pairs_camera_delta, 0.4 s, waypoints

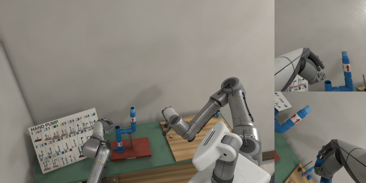R 187 164 1514, 16 36 92, -41 -82 40, 27, tips 15 28 134, 26 71 135, 6 71 135, -11 47 60. L -151 197 1453, 49 7 87, 31 92 -25, 12, tips 16 -37 134, 26 -64 135, 6 -65 135, -11 -44 71. Base. Camera 1300, -6 -81 -58

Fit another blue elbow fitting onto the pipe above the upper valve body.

R: position x=-59 y=-53 z=-38 rotation rx=+10.4 ry=-4.9 rz=-23.1 grip=-15 thumb thumb_x=+2 thumb_y=+26 thumb_z=-8 index index_x=-2 index_y=-12 index_z=-4 middle middle_x=-1 middle_y=-14 middle_z=-6 ring ring_x=+0 ring_y=-1 ring_z=+1 | L: position x=+0 y=+0 z=+0 grip=+1 thumb thumb_x=+0 thumb_y=+0 thumb_z=+0 index index_x=+0 index_y=+0 index_z=+0 middle middle_x=+0 middle_y=+0 middle_z=+0 ring ring_x=+0 ring_y=+0 ring_z=-1 | base forward=+0 left=+0 turn_left=+0.0
